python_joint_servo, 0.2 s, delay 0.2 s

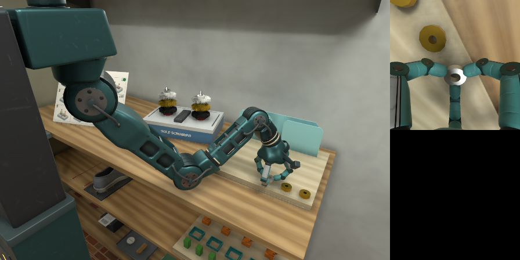R joints 36 33 97 -14 -92 -163, 472 -319 835, 0 0 -100, -53 85 -1, 28, tips 0 -23 135, 19 11 135, -19 11 136. Torso joints 557. Base. Camera -215 -488 1366, 73 51 -45, 57 -82 0
arm.servo_j([0.629, 0.575, 1.694, -0.249, -1.603, -2.847])
arm.gripper.move(0.028)
arm.move_thumb(0.000, -0.023, 0.135)
arm.move_index(0.019, 0.011, 0.135)
arm.move_middle(-0.019, 0.011, 0.136)
torso.move(0.557)
base.move(0.000, 0.000, 0.000)

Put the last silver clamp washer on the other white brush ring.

arm.servo_j([0.493, 0.642, 1.787, -0.268, -1.768, -2.872])
arm.gripper.move(0.013)
arm.move_thumb(0.000, -0.016, 0.131)
arm.move_index(0.008, 0.004, 0.128)
arm.move_middle(-0.007, 0.004, 0.128)
